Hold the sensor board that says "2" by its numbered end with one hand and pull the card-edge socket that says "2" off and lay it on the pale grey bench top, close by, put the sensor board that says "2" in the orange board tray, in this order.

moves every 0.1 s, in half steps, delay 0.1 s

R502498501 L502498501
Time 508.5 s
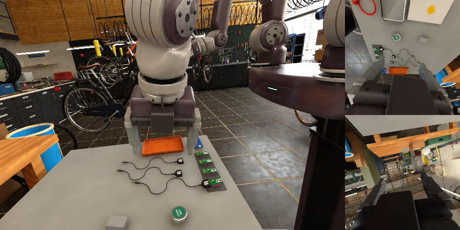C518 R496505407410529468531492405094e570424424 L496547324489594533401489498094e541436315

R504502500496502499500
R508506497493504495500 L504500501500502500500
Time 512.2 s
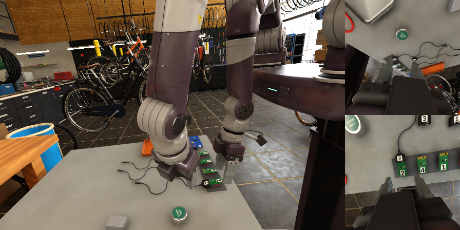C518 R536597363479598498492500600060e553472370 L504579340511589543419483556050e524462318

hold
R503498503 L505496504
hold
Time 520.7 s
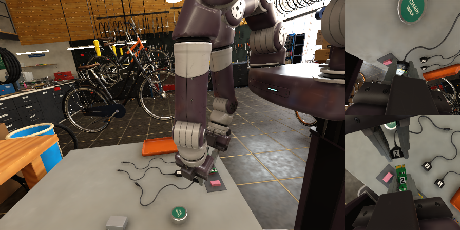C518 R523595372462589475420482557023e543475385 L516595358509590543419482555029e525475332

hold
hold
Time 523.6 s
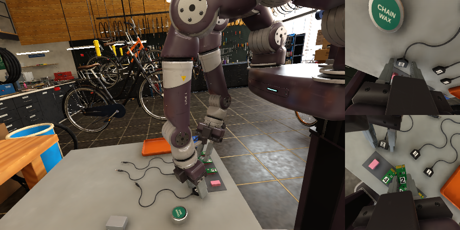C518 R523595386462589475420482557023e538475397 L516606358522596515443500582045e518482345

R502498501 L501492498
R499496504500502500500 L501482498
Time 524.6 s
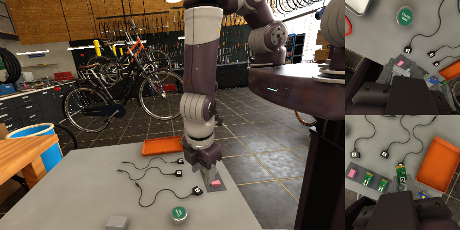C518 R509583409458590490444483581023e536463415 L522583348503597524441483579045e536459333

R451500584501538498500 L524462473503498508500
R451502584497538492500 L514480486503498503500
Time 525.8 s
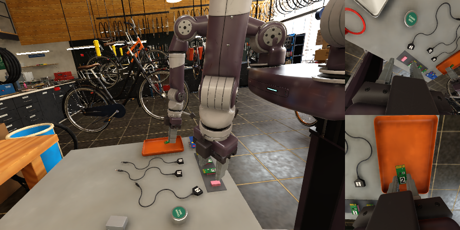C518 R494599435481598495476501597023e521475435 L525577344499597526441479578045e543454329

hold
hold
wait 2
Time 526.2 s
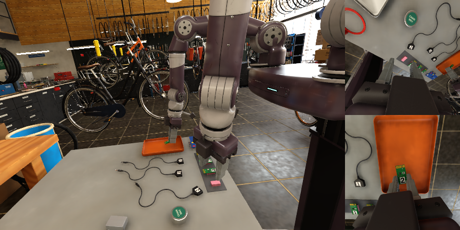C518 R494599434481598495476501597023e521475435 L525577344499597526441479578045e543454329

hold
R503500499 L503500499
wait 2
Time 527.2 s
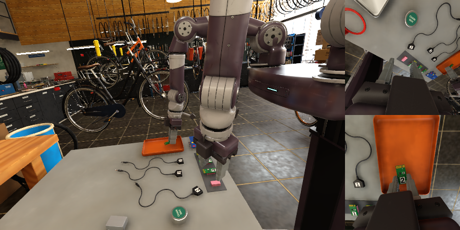C518 R494600434481598495476501597023e520477435 L525577344499597526441479578045e543454328

R502510501
R502510501
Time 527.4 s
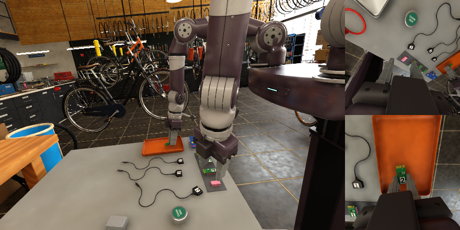C518 R494602434481598494476501597023e520479435 L525577344499597526441479578045e543454328

R502510501
R503510499
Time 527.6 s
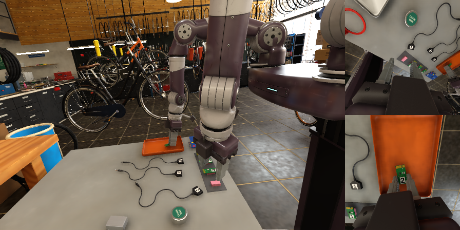C518 R494603434481598494476501597023e520480435 L525577344499597526441479578045e543454328

R503510499
R503498499
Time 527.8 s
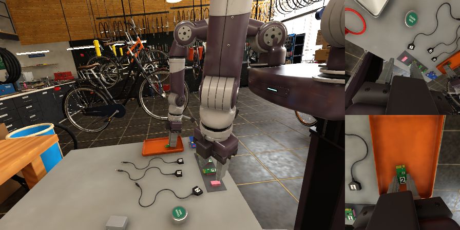C518 R494604434481598495476501597023e520481435 L525577344499597526441479578045e543454328

hold
hold
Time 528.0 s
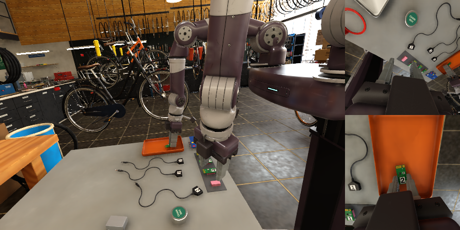C518 R494604434481598495476501597023e520480435 L525577344499597526441479578045e543454328

hold
hold
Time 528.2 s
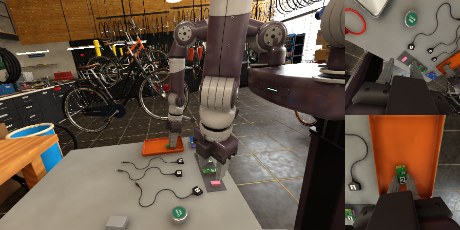C518 R494604434481598495476501597023e520480435 L525577344499597526441479578045e543454328

hold
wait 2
R502498501500500500517
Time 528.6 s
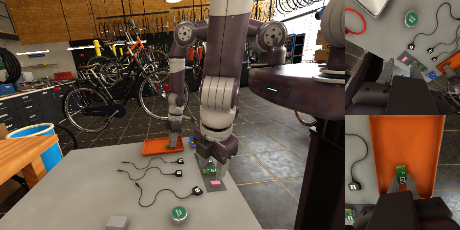C518 R494604434481598495476501597023e520480435 L525577344499597526441479578045e543454328

hold
hold
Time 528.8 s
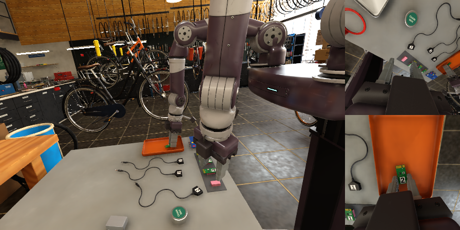C518 R494604434481598495476501597040e520480435 L525577344499597526441479578045e543454328

R503498499
R503496499
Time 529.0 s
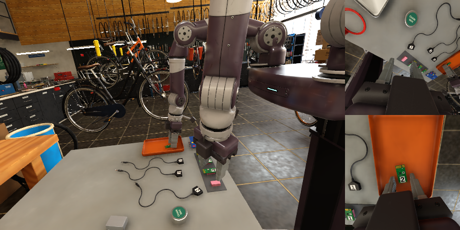C518 R494604434481598494476501597040e520480435 L525577344499597526441479578045e543454328

R503490499
R504482500
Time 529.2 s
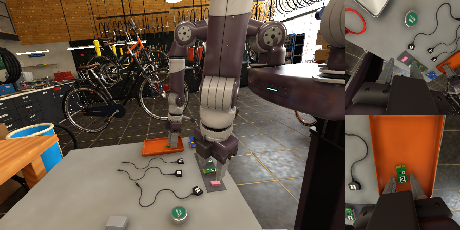C518 R494603434481598494476501597040e520480435 L525577344499597526441479578045e543454328

R506464502497500501500
R507448503492498503500
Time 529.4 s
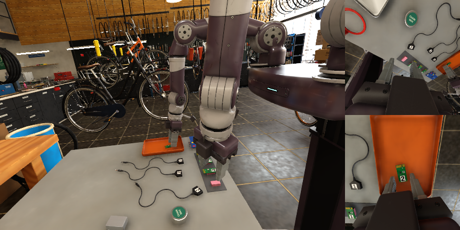C518 R494601434481598494476501597040e521477436 L525577344499597526441479578045e543454328

R517442507487498506500
R527442513483496504500
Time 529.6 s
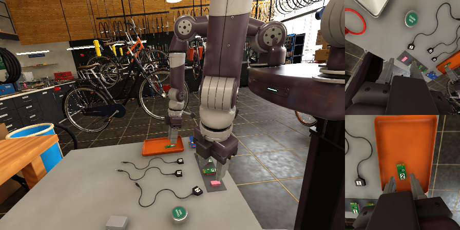C518 R495595435479597491475504597040e522471438 L525577344499597526441479578045e543454328

R537436521481496505500
R544430524479496504500
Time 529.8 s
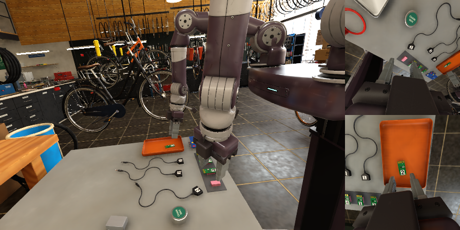C518 R498589437478596485474509596040e525465444 L525577344499597526441479578045e543454328

R546432525481498503500
R541442521484498502500
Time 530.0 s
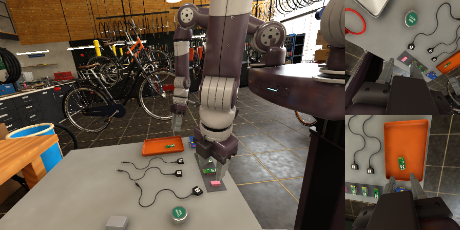C518 R502582439476594478473516595040e529458449 L525577344499597526441479578045e543454328

R527464513488498502500
R515484506
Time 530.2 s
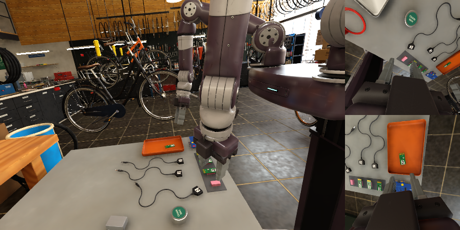C518 R506576442475593473472520594040e532455453 L525577344499597526441479578045e543454328

R506494502
R503496499
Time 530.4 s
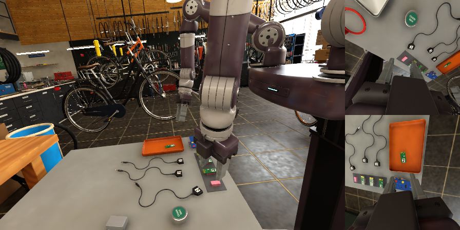C518 R507575442475593471472521594040e533454453 L525577344499597526441479578045e543454328

hold
hold
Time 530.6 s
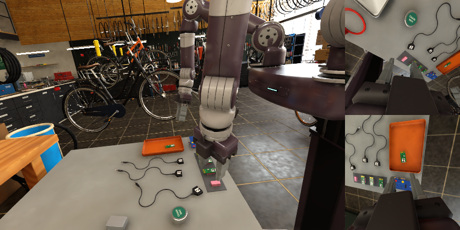C518 R507575442475593471472521593040e533454453 L525577344499597526441479578045e543454328

hold
hold
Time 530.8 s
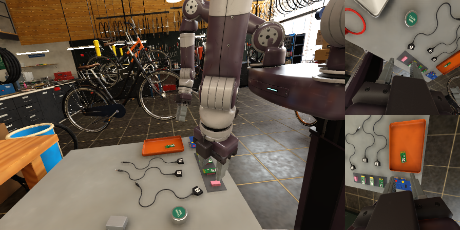C518 R507575442475593471472521593040e533454453 L525577344499597526441479578045e543454328

hold
hold
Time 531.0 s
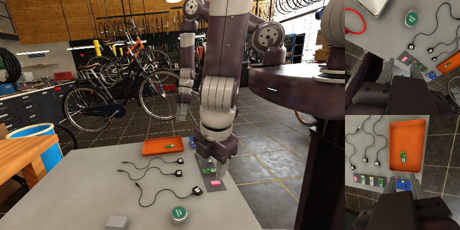C518 R507575442475593471472521593040e533454453 L525577344499597526441479578045e543454328

hold
hold
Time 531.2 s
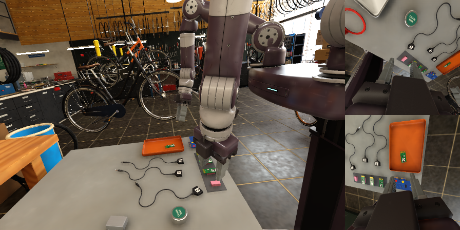C518 R507575442475593471472521593040e533454453 L525577344499597526441479578045e543454328

hold
hold
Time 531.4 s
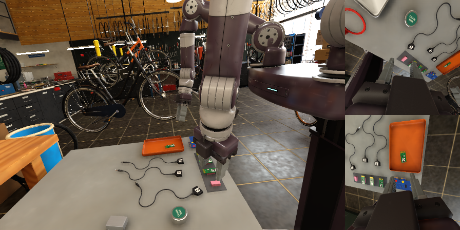C518 R507575442475593471472521593040e533454453 L525577344499597526441479578045e543454328

done
